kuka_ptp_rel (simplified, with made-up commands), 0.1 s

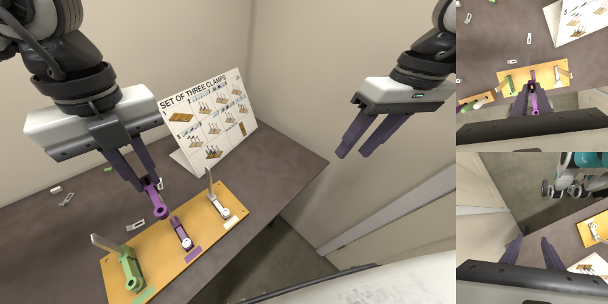R joints 109 80 -83 119 -74 110 -130, 339 -370 1068, 0 0 -100, 15 99 0, 50. L joints 107 32 -81 114 -69 100 108, 354 99 1078, 0 -1 -100, 40 -92 0, 20. Torso joints 367. Base. Camera 149 -18 1337, 68 -15 -72, -22 -97 0

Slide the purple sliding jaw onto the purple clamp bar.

L: PTP_REL {A1 -0.54, A2 -0.36, A3 -0.62, A4 0.43, A5 -0.66, A6 -0.46, A7 0.69}
L: GRIP(0.5)
